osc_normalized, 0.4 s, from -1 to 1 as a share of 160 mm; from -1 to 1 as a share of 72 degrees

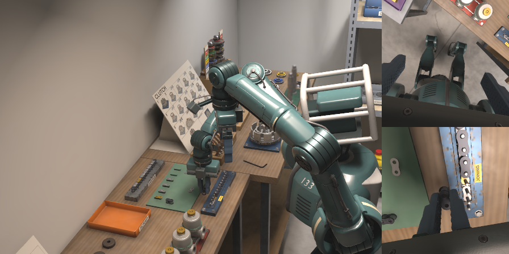R 402 -284 58, 0 -1 -100, -94 33 0, 14. L 348 53 441, 0 0 -100, 0 -100 0, 110. Base. Camera 448 1205 1140, -1 -88 -48, -100 4 -6

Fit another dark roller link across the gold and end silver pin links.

[-0.019, 0.005, 0.000, 0.000, -0.003, -0.030, 1.00, 0.000, 0.000, 0.000, 0.000, 0.000, 0.000, -1.00, 0.000, 0.000, 0.000]
